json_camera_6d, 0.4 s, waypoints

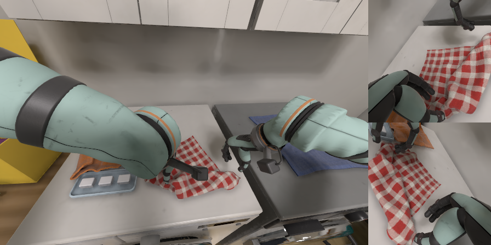R 144 118 356, 6 86 50, -52 -41 75, 32, tips 12 17 105, 18 62 105, 3 61 105. L -40 133 327, -5 88 48, -6 48 -88, 32, tips 12 -17 105, 18 -61 105, 3 -61 105. Base. Head -8 22. Camera 472, 4 -77 -63
{"right": {"position": [0.144, 0.118, 0.356], "rotation": [-0.854, 0.306, -0.421, -0.517, -0.405, 0.754], "gripper": 0.032, "thumb": [0.012, 0.017, 0.105], "index": [0.018, 0.062, 0.105], "middle": [0.003, 0.061, 0.105]}, "left": {"position": [-0.040, 0.133, 0.327], "rotation": [0.997, 0.073, -0.026, -0.058, 0.475, -0.878], "gripper": 0.032, "thumb": [0.012, -0.017, 0.105], "index": [0.018, -0.061, 0.105], "middle": [0.003, -0.061, 0.105]}, "base": [0.000, 0.000, 0.000], "head": [-0.139, 0.385]}

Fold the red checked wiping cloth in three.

{"right": {"position": [0.049, 0.032, 0.452], "rotation": [-0.853, 0.306, -0.423, -0.521, -0.556, 0.648], "gripper": 0.032, "thumb": [0.013, 0.018, 0.105], "index": [0.018, 0.062, 0.105], "middle": [0.003, 0.061, 0.105]}, "left": {"position": [-0.118, 0.097, 0.362], "rotation": [0.929, -0.205, 0.308, 0.368, 0.600, -0.710], "gripper": 0.032, "thumb": [0.012, -0.018, 0.105], "index": [0.018, -0.061, 0.105], "middle": [0.003, -0.061, 0.105]}, "base": [0.000, 0.000, 0.000], "head": [-0.139, 0.385]}
